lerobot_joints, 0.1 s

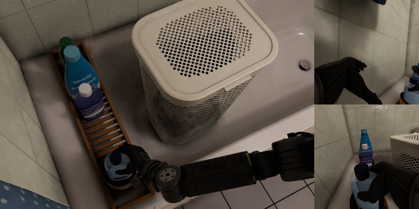R joints 0 13 -14 76 133 47 -39, 511 -308 163, 71 9 -70, 13 -99 0, 37, tips 12 14 104, 18 64 105, 3 65 105, -10 65 102, -23 60 92. L joints -11 14 -35 102 -40 -10 93, 421 -25 287, 39 -73 -56, -90 -17 -40, 81, tips 13 10 103, 18 -89 104, 3 -89 105, -11 -90 102, -24 -88 86. Torso joints 774. Camera 423 -74 1040, -2 -43 -90, -100 -2 3
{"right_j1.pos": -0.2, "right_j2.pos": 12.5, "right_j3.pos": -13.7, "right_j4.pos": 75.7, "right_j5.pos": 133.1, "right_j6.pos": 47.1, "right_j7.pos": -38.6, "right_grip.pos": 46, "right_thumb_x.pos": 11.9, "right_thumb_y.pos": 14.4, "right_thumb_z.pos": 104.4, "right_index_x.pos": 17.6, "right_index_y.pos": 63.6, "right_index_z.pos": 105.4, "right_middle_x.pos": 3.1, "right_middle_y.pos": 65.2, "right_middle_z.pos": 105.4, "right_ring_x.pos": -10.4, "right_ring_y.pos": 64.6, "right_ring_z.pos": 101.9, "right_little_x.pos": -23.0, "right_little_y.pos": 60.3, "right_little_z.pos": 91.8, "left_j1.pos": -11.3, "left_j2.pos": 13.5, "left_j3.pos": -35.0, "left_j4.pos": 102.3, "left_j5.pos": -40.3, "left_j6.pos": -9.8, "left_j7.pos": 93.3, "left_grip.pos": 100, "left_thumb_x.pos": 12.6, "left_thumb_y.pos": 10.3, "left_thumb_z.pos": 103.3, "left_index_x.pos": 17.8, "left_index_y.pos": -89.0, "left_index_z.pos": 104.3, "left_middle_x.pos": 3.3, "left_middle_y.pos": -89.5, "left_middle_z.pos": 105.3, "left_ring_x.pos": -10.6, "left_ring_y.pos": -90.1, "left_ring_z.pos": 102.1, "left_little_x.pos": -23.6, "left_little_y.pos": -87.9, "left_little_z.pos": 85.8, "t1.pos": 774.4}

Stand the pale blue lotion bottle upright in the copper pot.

{"right_j1.pos": 0.5, "right_j2.pos": 12.0, "right_j3.pos": -13.8, "right_j4.pos": 72.6, "right_j5.pos": 131.4, "right_j6.pos": 45.7, "right_j7.pos": -36.4, "right_grip.pos": 28, "right_thumb_x.pos": 13.7, "right_thumb_y.pos": 44.3, "right_thumb_z.pos": 95.5, "right_index_x.pos": 16.8, "right_index_y.pos": 46.9, "right_index_z.pos": 102.0, "right_middle_x.pos": 3.4, "right_middle_y.pos": 55.5, "right_middle_z.pos": 103.1, "right_ring_x.pos": -10.5, "right_ring_y.pos": 60.1, "right_ring_z.pos": 101.4, "right_little_x.pos": -22.9, "right_little_y.pos": 60.2, "right_little_z.pos": 91.8, "left_j1.pos": -11.4, "left_j2.pos": 13.5, "left_j3.pos": -35.0, "left_j4.pos": 102.3, "left_j5.pos": -40.4, "left_j6.pos": -9.8, "left_j7.pos": 93.3, "left_grip.pos": 100, "left_thumb_x.pos": 12.6, "left_thumb_y.pos": 10.3, "left_thumb_z.pos": 103.3, "left_index_x.pos": 17.8, "left_index_y.pos": -89.0, "left_index_z.pos": 104.3, "left_middle_x.pos": 3.3, "left_middle_y.pos": -89.5, "left_middle_z.pos": 105.3, "left_ring_x.pos": -10.6, "left_ring_y.pos": -90.1, "left_ring_z.pos": 102.1, "left_little_x.pos": -23.6, "left_little_y.pos": -87.9, "left_little_z.pos": 85.8, "t1.pos": 774.5}
